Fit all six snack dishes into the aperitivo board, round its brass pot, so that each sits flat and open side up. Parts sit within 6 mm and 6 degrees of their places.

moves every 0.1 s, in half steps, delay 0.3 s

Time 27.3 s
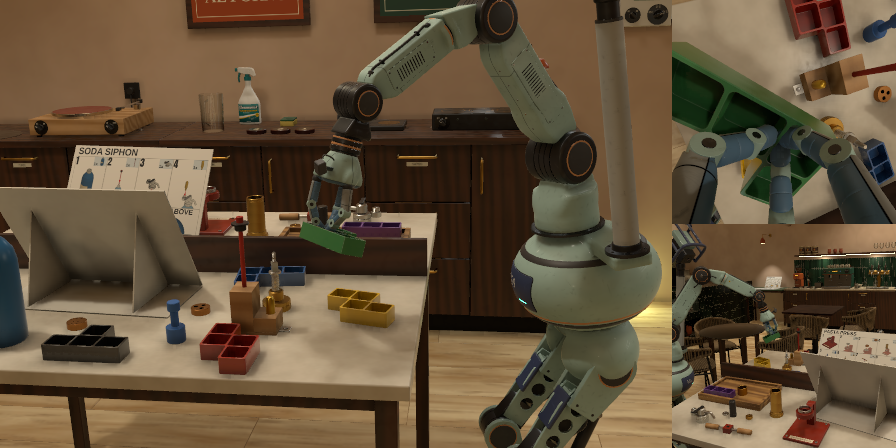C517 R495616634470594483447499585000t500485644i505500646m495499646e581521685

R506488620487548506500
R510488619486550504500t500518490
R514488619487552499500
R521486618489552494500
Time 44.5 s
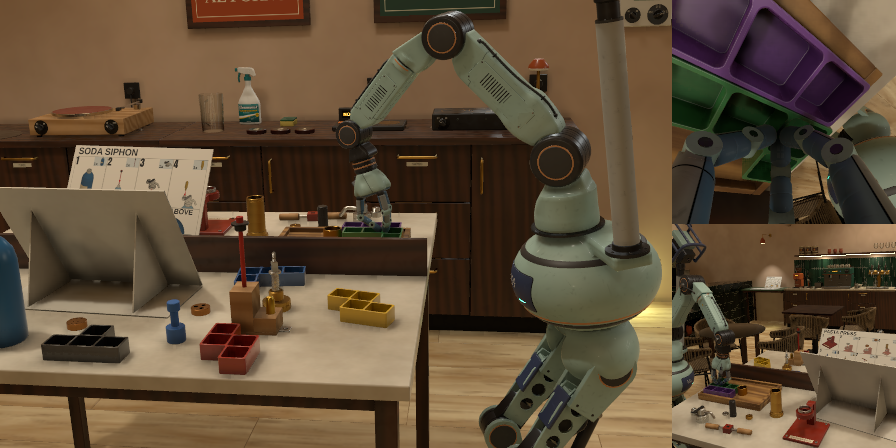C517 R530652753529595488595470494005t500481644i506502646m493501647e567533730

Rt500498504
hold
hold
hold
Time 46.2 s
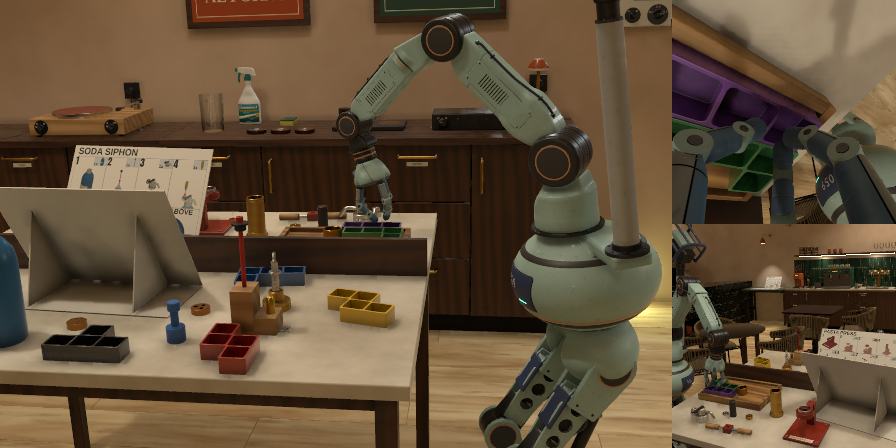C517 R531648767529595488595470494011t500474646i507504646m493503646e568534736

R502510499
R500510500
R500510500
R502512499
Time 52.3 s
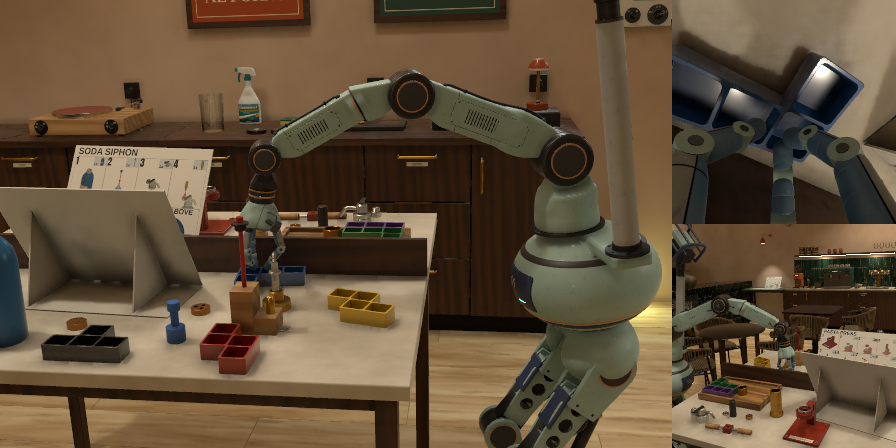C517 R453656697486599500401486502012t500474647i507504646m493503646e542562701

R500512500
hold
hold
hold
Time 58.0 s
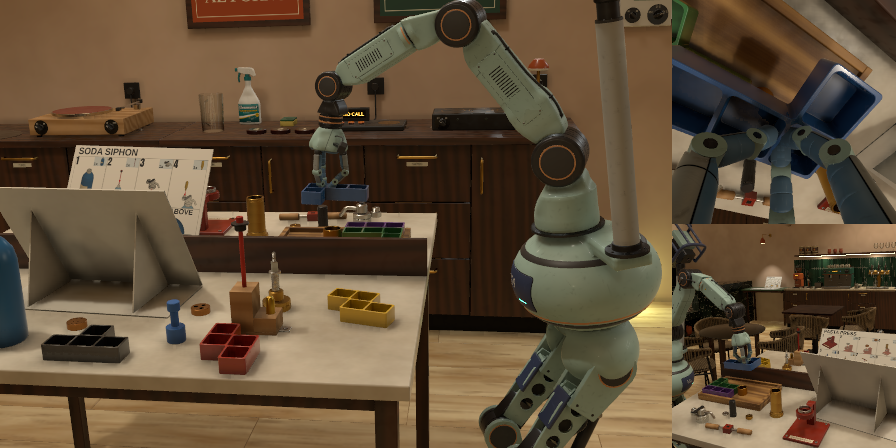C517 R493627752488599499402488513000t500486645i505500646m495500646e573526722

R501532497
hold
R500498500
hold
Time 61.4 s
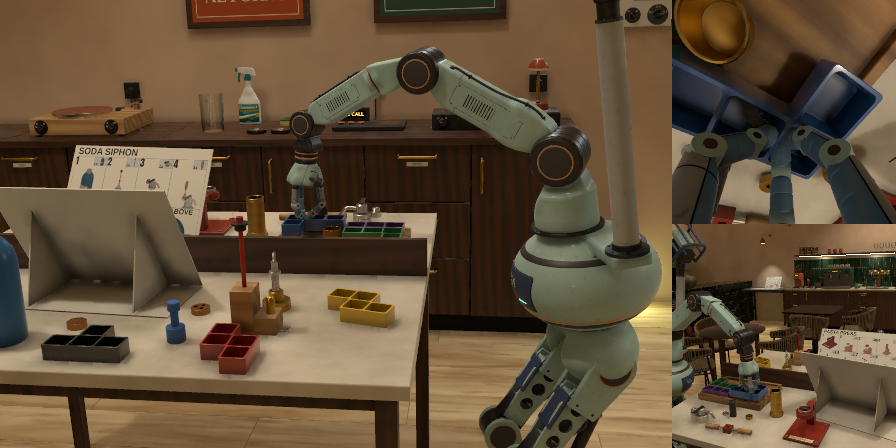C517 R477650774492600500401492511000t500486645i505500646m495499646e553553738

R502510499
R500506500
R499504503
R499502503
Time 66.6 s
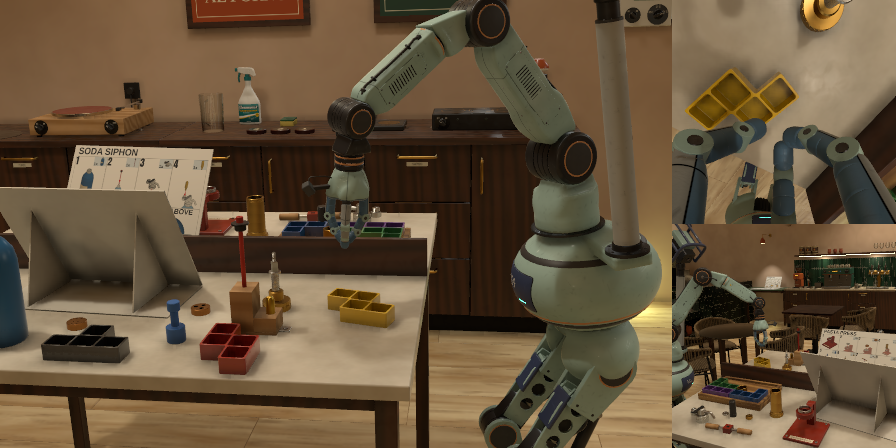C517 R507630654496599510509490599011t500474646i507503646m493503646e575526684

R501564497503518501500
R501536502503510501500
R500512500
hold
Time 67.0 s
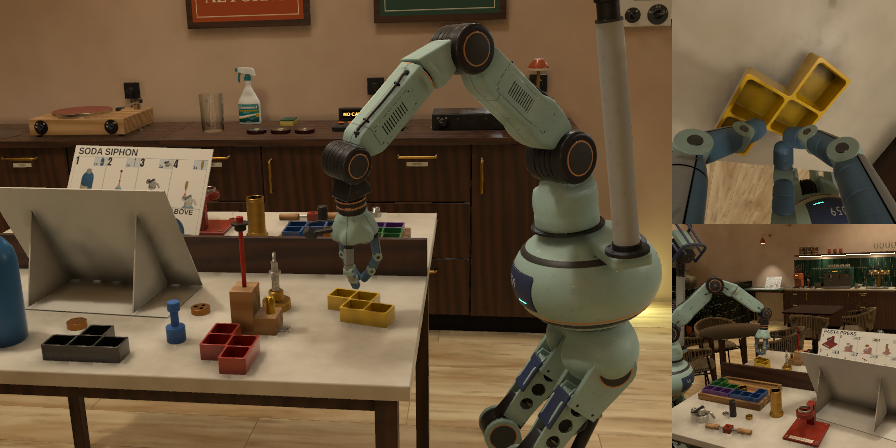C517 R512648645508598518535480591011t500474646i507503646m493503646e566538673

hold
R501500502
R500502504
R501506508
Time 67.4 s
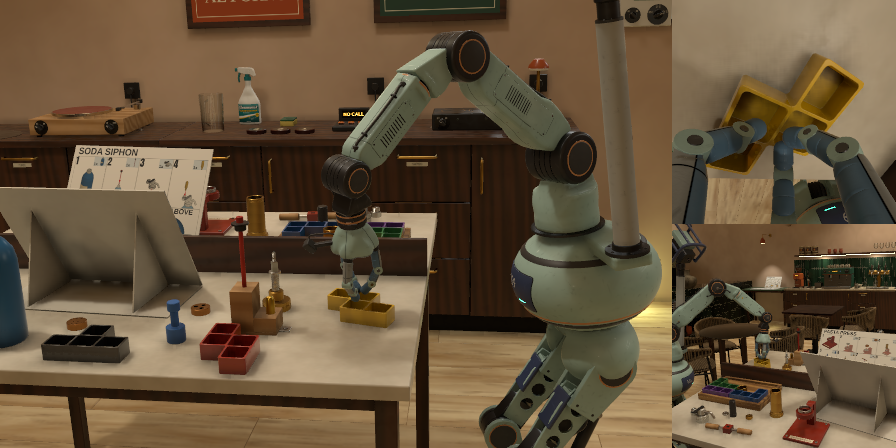C517 R512653645509598519540479589011t500474646i507503646m493503646e564541672

R502508510
R500506509
R500506509
R500510504
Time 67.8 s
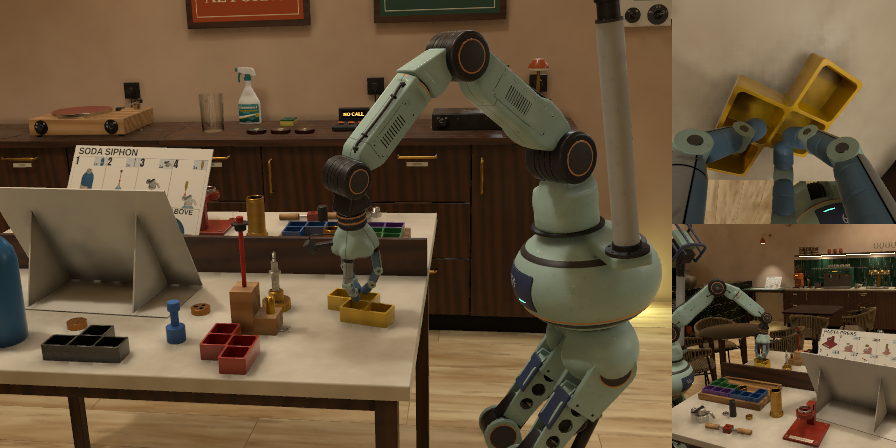C517 R512654646509598519539479589011t500474646i507503646m493503646e564540672

R501510502
R500510500
R500512500
R500512500
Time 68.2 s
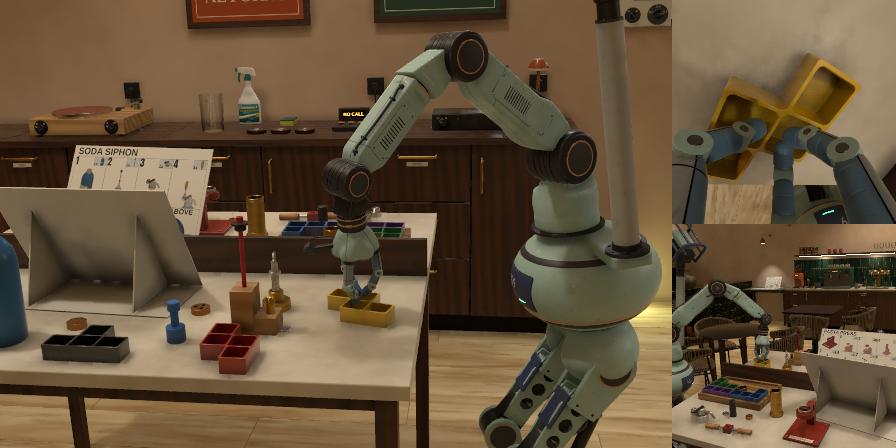C517 R512656647509598519539479589011t500474646i507503646m493503646e563541673

R500510500
R500508500
hold
hold
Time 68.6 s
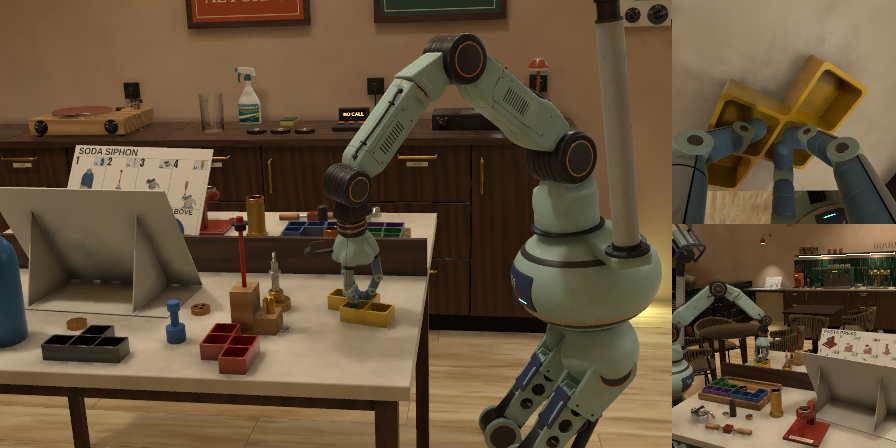C517 R512658647509598519539479589011t500474646i507503646m493503646e563542672

Rt500502501i499500501m501500501
R502502499t500505501i497499501m503499501
Rt500505500i496499500
R500504500t500506499
Rt500506500m503499499
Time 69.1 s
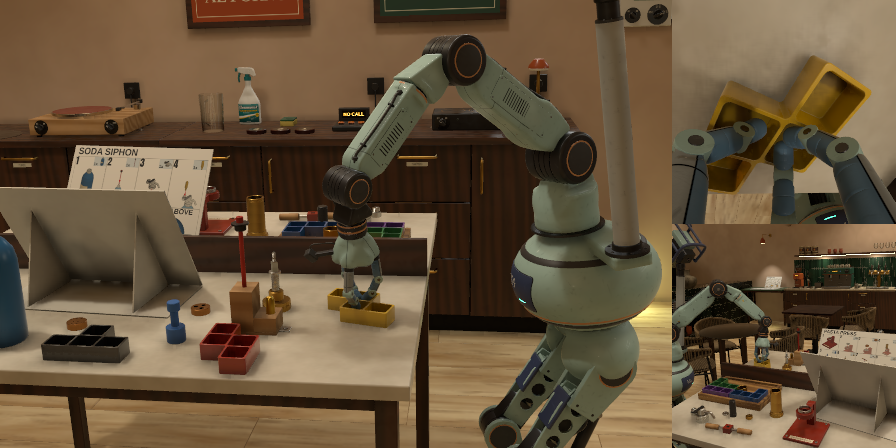C517 R512659647508598519539479589011t500475647i508503647m493503647e562542672

R500502500t500505500
Rt500504498i492496496m509496495
Rt500509495i484492490m517491489
Rt500514491i477488483m524488482
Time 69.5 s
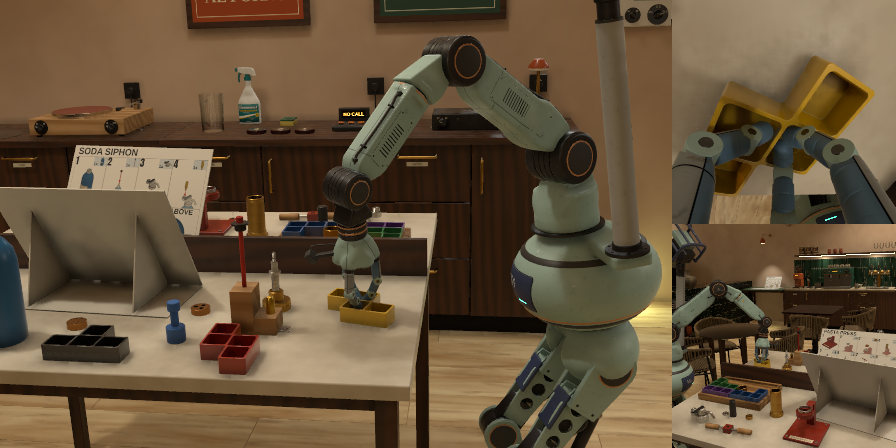C517 R512659647508598519539479589006t500481647i507503648m494503648e562543672

Rt500516491i475488480m526488480
Rt500516491i474488480m527488479
Rt500516492i474488480
Rt500516491i473488479m527487478
Rt500517491
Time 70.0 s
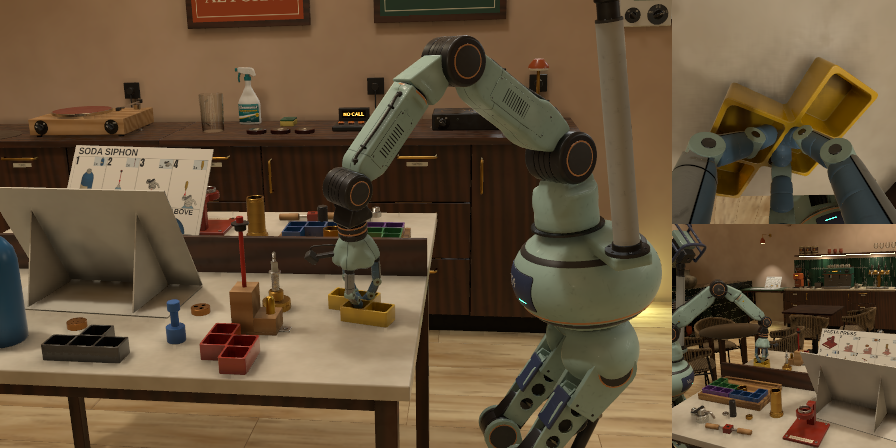C517 R512660647509598519539479589001t500485645i505500646m495500646e562543672

Ri472487478m528487477
hold
R500496500t500518490i471487477m529486476
Ri471487476
Rt500519489m530486475
R501498497i470486475m530486474
Ri470486474m531485473
R500498500
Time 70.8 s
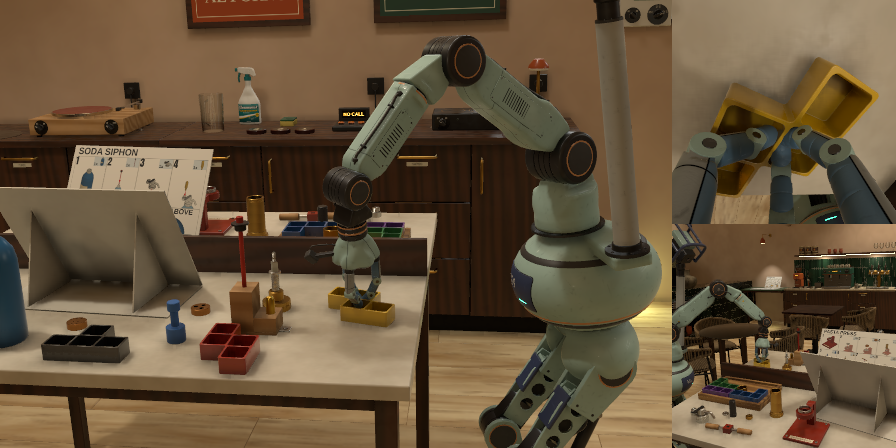C517 R512659647509598519539479589001t500485645i505500646m495499646e562543672

R501484502498498501500
R501460502496494500500
R499432503496488500500
R497402503494480501500
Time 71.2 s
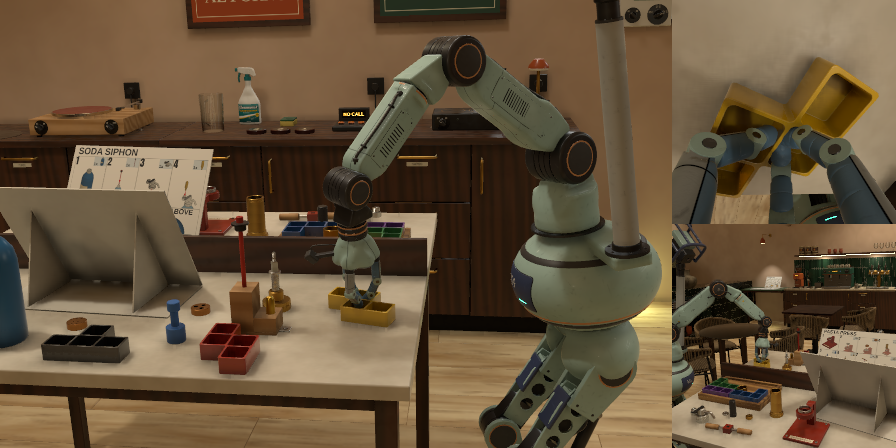C517 R512659647508598519539479590000t500485645i505499646m496499646e562543672

R495390518493474499500
R487386539493466499500
R476400564491460500500
R469414582491456500500
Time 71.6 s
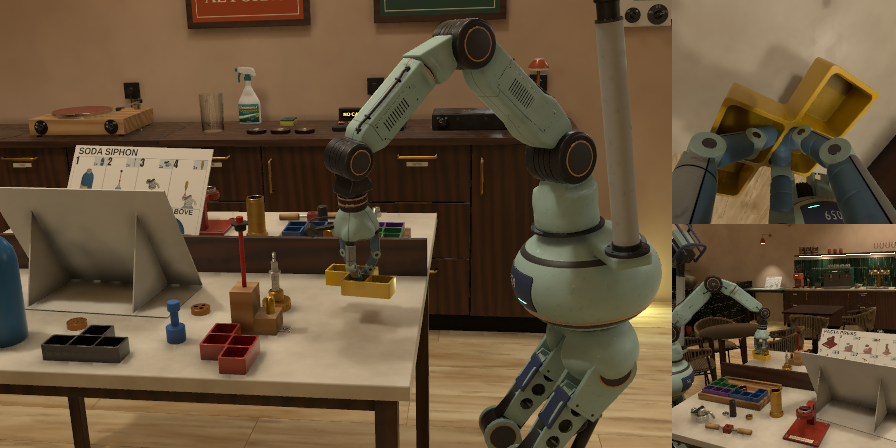C517 R512642648506599516528483594000t500485645i505499646m496499646e568535676

R463430598494454501500
R460444606497454503500
R460458610498454505500
R458464616498454505500
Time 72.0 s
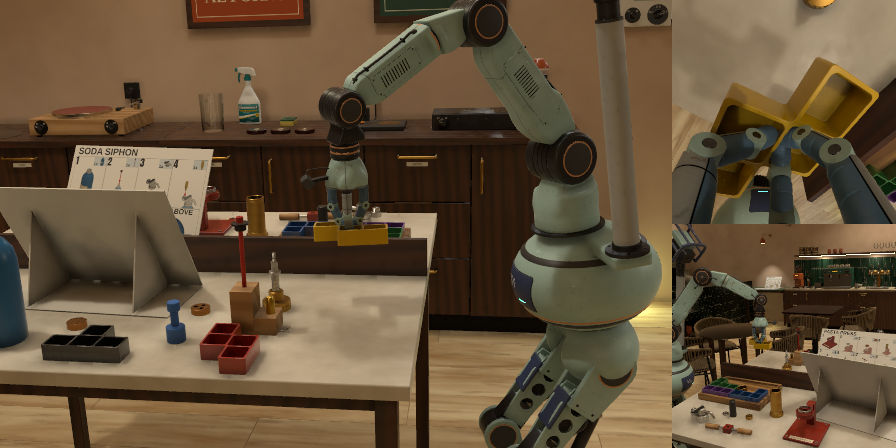C517 R506622663502599510498490599000t500485645i505499646m496499646e576524687

R458472616500456504500
R455478615501456506500
R456482616501454508500
R458484616505454506500
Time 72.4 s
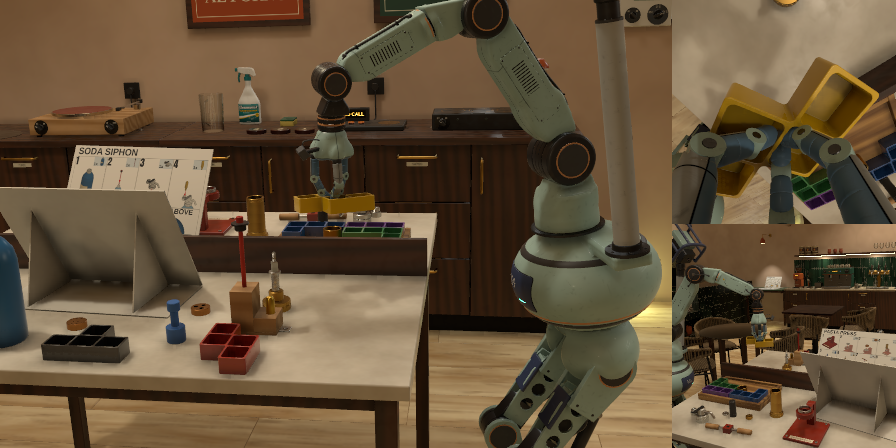C517 R497613687496600507465492593000t500485645i505499646m496499646e579521697

R457488618507454506500
R457496618509454505500
R458510616509452505500
R457524614511450504500
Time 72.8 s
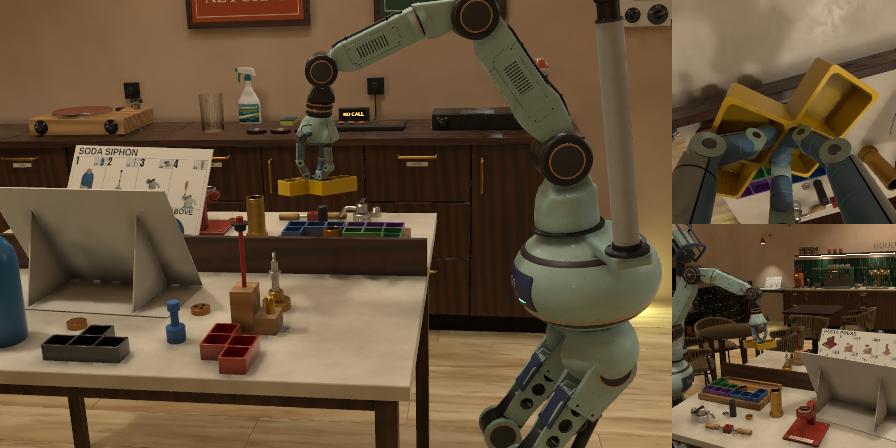C517 R487609713490599506436489576000t500485645i505499646m496499646e577521705

R461548603511450504500
R468576585509452505500
R478594558506460504500
R491602528503470503500
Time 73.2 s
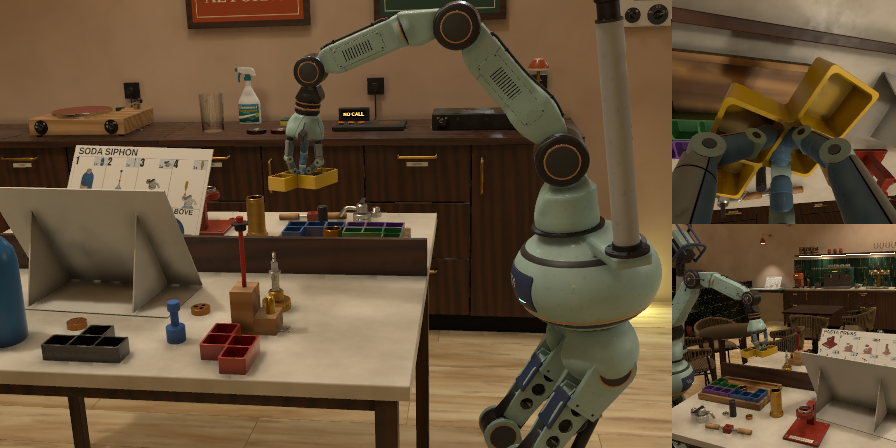C517 R478613738485599507413483547000t500485645i505499646m496499646e570527714

R497596508502478504500
R500582500499482503500
R501554497
R501524497500496500500
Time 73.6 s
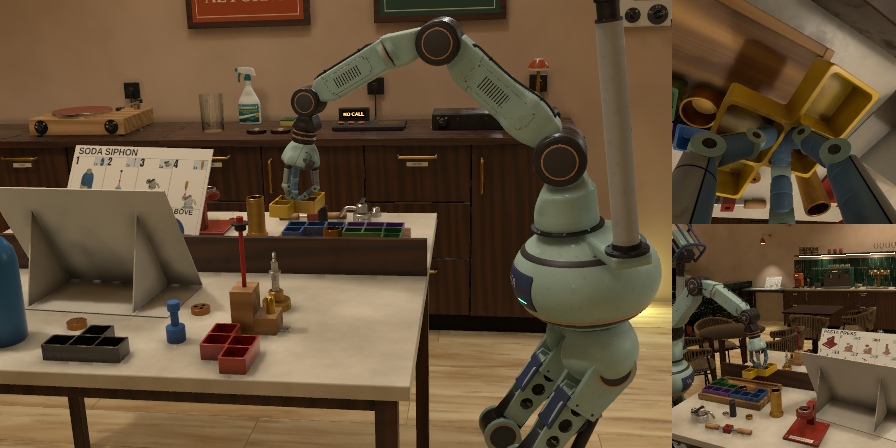C517 R474634749481598505404480521001t500485645i505499646m496499646e561535722

hold
hold
R502498499
R502500499
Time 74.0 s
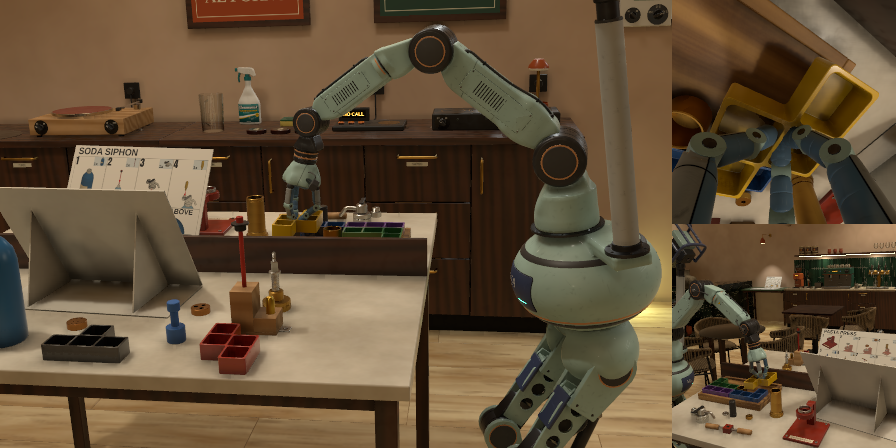C517 R473643749480598503403480514001t500485645i505499646m496499646e558540723

R500504500499500498500
R499508498498498495500
R499510498
R500510500499500498500
R500510500
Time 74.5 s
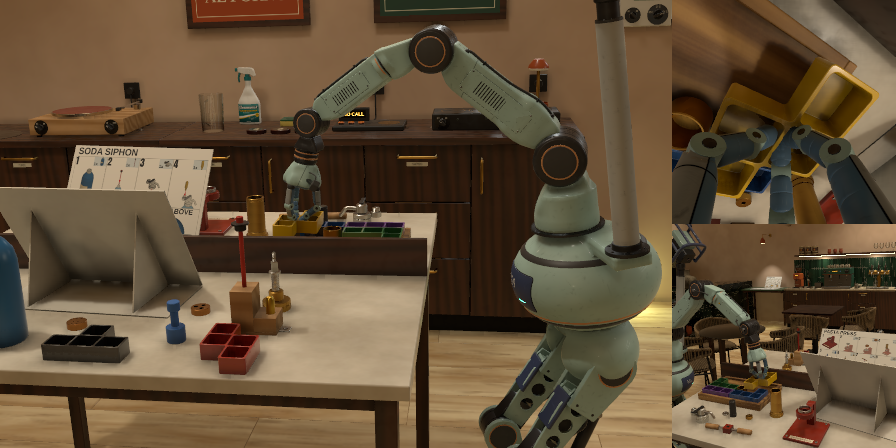C517 R474644748481598503403480514001t500485645i505499646m496499646e558540723

R500510500
R500510500
R502510499
R502510499
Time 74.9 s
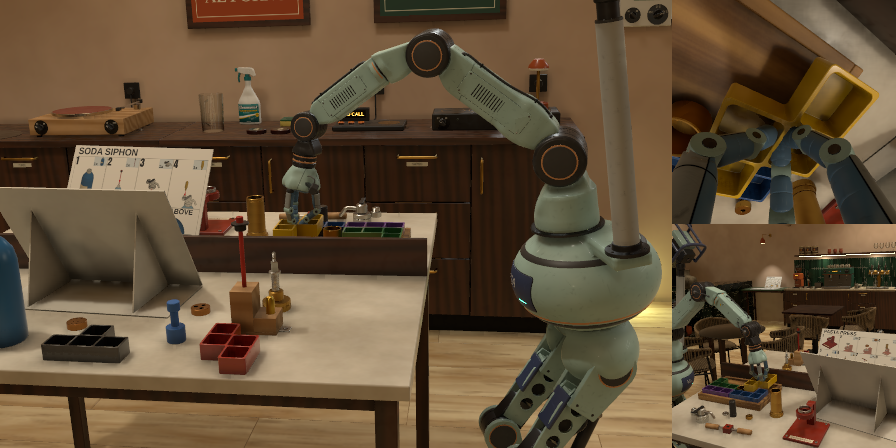C517 R474647748483598502402483514001t500485645i505499646m496499646e556542724

R500510500
R500508500
R500508500
R500510500
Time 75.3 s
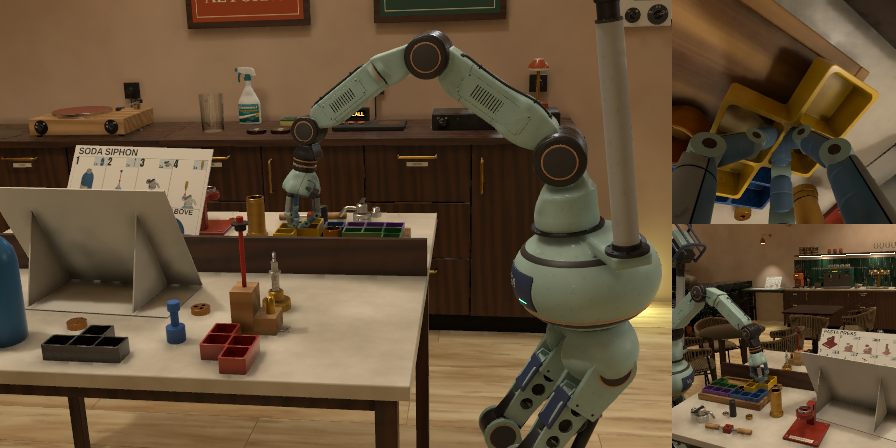C517 R474649748483598502403483514001t500485645i505499646m496499646e555543724

R500510500
R500508500
R502510499
R502510499
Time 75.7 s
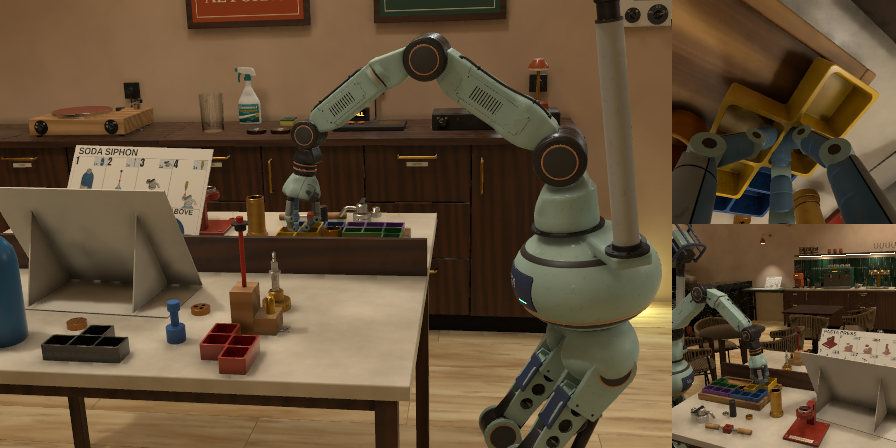C517 R474652748483598502402483514001t500485645i505499646m496499646e554544724

R500506500
R499502503
R499502503
R500504500
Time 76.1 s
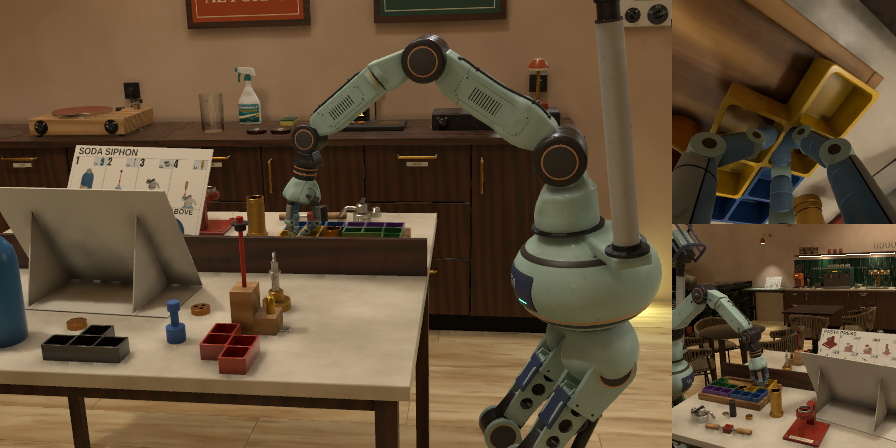C517 R474654748483598502403483514001t500485645i505499646m496499646e554545725

hold
Rt500520489
hold
hold
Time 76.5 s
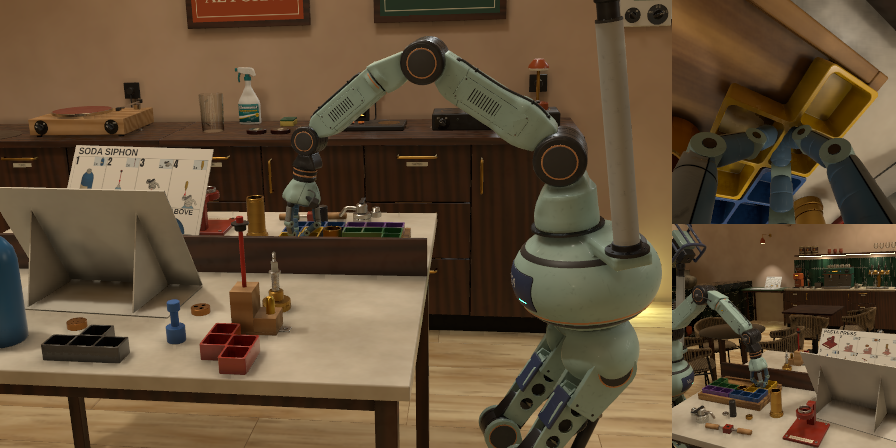C517 R473655749483598502402483514000t500485645i505499646m496499646e553546725

R500502500t500493499i496501497m505500496
Rt500492497i500504499m499504499
Rt500492497
Rt500489499
Rt500494503
Rt500497504
Ri499500500
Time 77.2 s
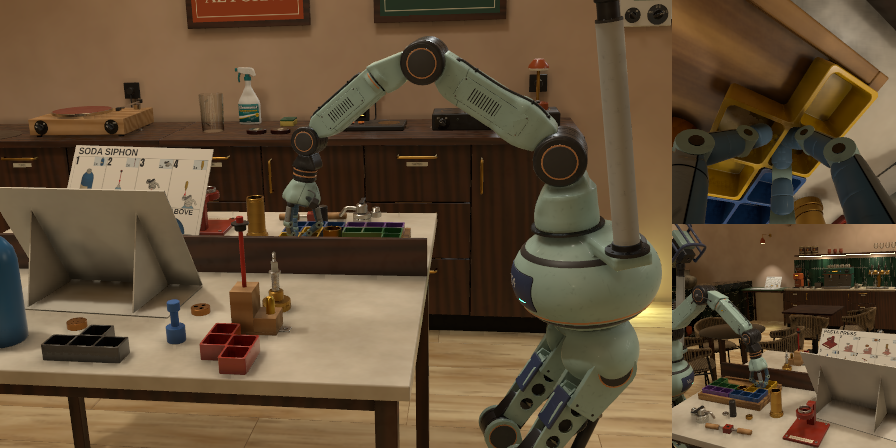C517 R473655749483598502402483514006t500479642i506502646m494502646e553546725

Rt500501502
hold
hold
hold
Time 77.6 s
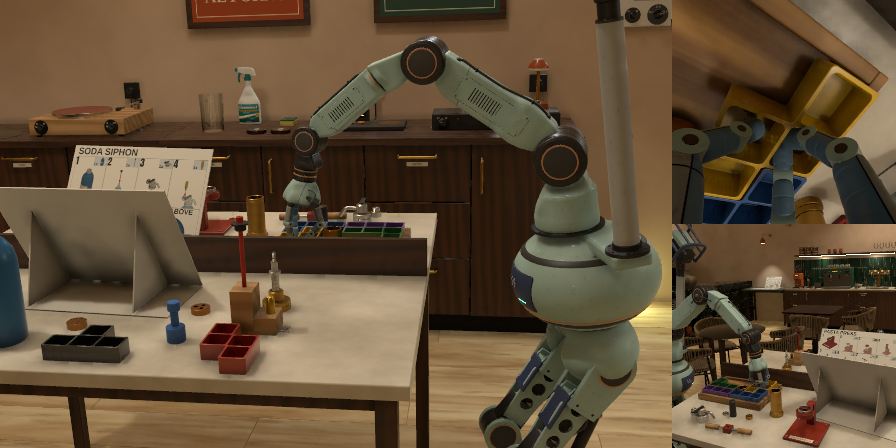C517 R474655748483598502403483514011t500473646i506503645m494503646e553546725

R500470500501502502500
R502436499502502505500
R503406497504504509500
R506390493505504511500
R512382483506506513500
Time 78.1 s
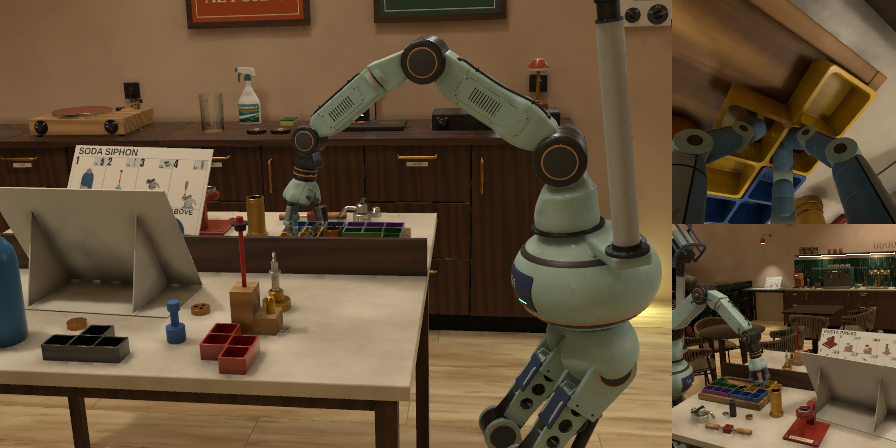C517 R473653749482598502403482514011t500473647i507503646m493503646e554545725

R520386471505506515500
R529392456501506517500
R539400445499508518500
R546412433497508519500
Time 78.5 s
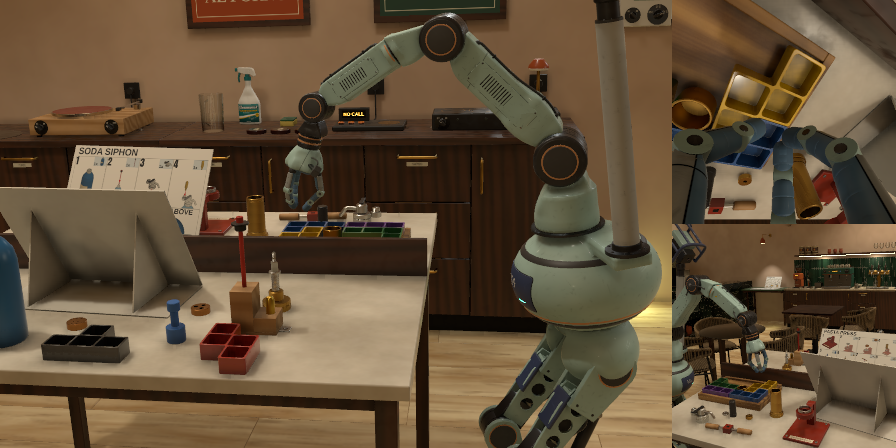C517 R475630747474596507405473517011t500473647i507503646m493503646e565531720

R551422424496508520500
R555432418491506519500
R560438414489506520500
R561448411487506519500
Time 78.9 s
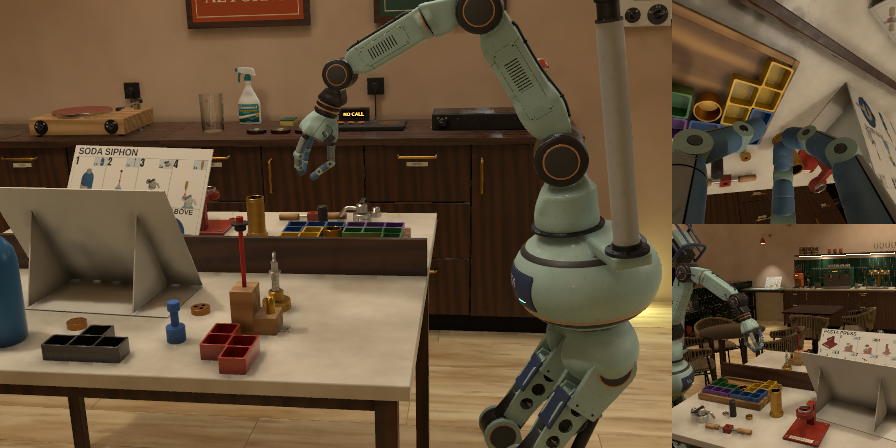C517 R483608735461591509411460522011t500473647i507503646m493503646e585517712

R562454408482504519500
R563458408480502518500
R563460408479502516500
R564460405475500513500
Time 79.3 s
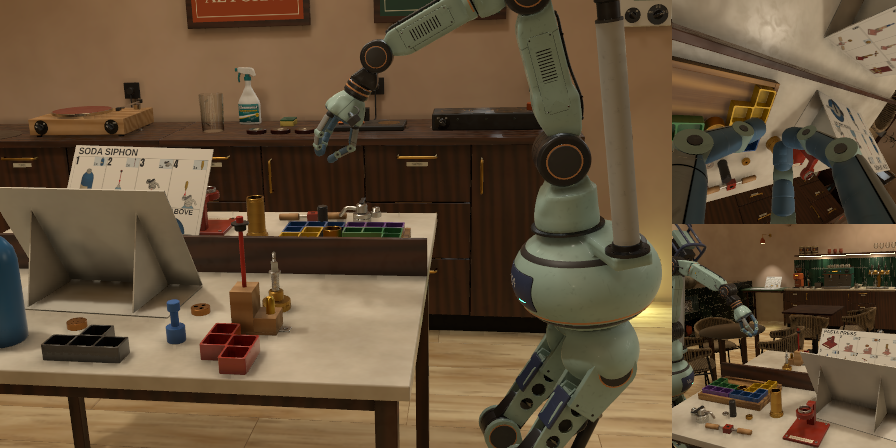C517 R495594716447585505420448529011t500473647i507503646m493503646e608509706

R564460405473498512500
R563460406472498511500
R563460406469498510500
R562460404467496509500
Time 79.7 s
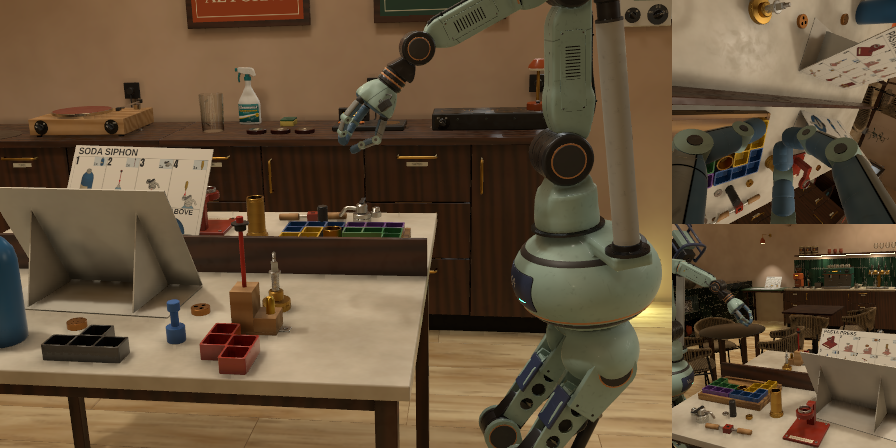C517 R509585696436577493428443540011t500473647i507503646m493503646e630507706

R561460407466494507500
R560462409464492503500
R554468416467492500500
R545472429472492497500
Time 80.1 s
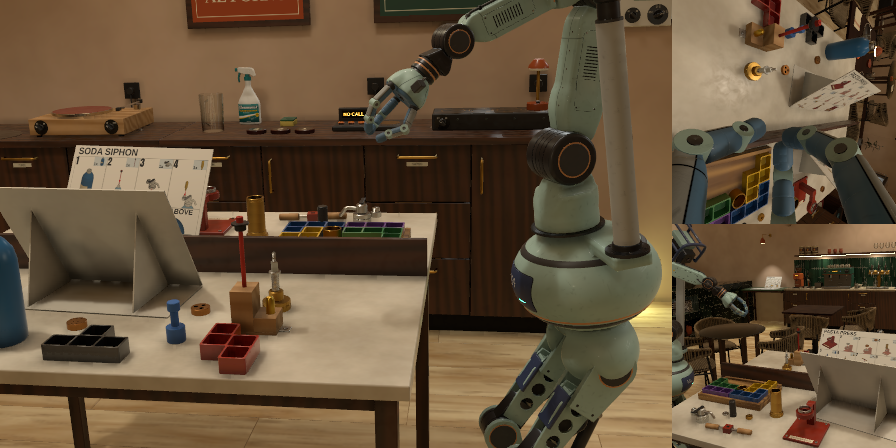C517 R523576675430567477432447551011t500473647i507503646m493503646e646509715

R535478442477494497500
R520488467
R507496486496498500500
hold
